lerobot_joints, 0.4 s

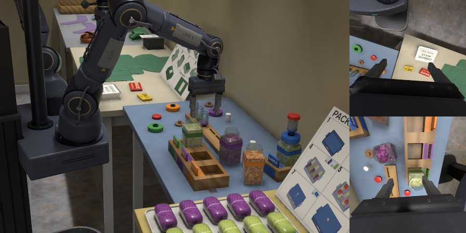R joints 32 16 22 99 -28 65 -79, 422 -351 164, 0 0 -100, -99 16 0, 76. L joints -21 -6 -10 107 -21 84 14, 328 257 285, 0 0 -100, 0 100 0, 110. Torso joints 501. Base. Camera -404 -1517 742, 48 79 -39, 86 -51 3
{"right_j1.pos": 31.5, "right_j2.pos": 15.9, "right_j3.pos": 21.6, "right_j4.pos": 99.4, "right_j5.pos": -28.1, "right_j6.pos": 64.6, "right_j7.pos": -79.4, "right_grip.pos": 69, "left_j1.pos": -20.8, "left_j2.pos": -6.2, "left_j3.pos": -10.5, "left_j4.pos": 106.7, "left_j5.pos": -21.0, "left_j6.pos": 83.7, "left_j7.pos": 13.5, "left_grip.pos": 100, "t1.pos": 501.4, "forward.pos": 0.0, "left.pos": 0.0, "turn_left.pos": 0.0}

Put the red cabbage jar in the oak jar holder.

{"right_j1.pos": 34.6, "right_j2.pos": 25.5, "right_j3.pos": 20.3, "right_j4.pos": 82.5, "right_j5.pos": -29.9, "right_j6.pos": 70.1, "right_j7.pos": -94.9, "right_grip.pos": 69, "left_j1.pos": -20.8, "left_j2.pos": -6.3, "left_j3.pos": -10.5, "left_j4.pos": 106.7, "left_j5.pos": -21.0, "left_j6.pos": 83.7, "left_j7.pos": 13.5, "left_grip.pos": 100, "t1.pos": 501.4, "forward.pos": 0.0, "left.pos": 0.0, "turn_left.pos": 0.0}
